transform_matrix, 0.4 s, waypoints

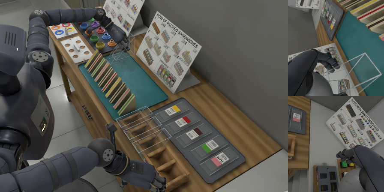R 492 -275 303, 0 0 -100, 100 0 0, 96, tips 15 -12 123, 21 106 124, 4 106 125, -13 107 122, -28 104 102. L 391 645 161, 43 25 -87, -50 86 0, 53, tips 15 -13 124, 24 -81 125, 6 -81 125, -10 -41 57, -22 -41 52. Base. Camera 492 -704 1111, 1 71 -71, 100 -1 0
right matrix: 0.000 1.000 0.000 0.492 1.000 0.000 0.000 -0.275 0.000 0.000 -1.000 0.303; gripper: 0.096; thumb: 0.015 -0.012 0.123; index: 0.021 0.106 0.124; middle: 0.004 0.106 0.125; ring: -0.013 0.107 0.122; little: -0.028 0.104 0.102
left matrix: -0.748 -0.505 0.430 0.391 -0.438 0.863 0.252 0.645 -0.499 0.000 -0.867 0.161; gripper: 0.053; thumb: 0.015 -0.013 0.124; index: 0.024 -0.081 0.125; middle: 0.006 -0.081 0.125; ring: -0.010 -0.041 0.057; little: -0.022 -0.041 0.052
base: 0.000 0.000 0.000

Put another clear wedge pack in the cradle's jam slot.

right matrix: 0.000 1.000 0.000 0.493 1.000 0.000 0.000 -0.274 0.000 0.000 -1.000 0.302
left matrix: -0.750 -0.505 0.427 0.409 -0.433 0.863 0.261 0.584 -0.500 0.011 -0.866 0.229; gripper: 0.040; thumb: 0.016 -0.028 0.122; index: 0.024 -0.072 0.124; middle: 0.007 -0.073 0.123; ring: -0.010 -0.043 0.056; little: -0.021 -0.041 0.052
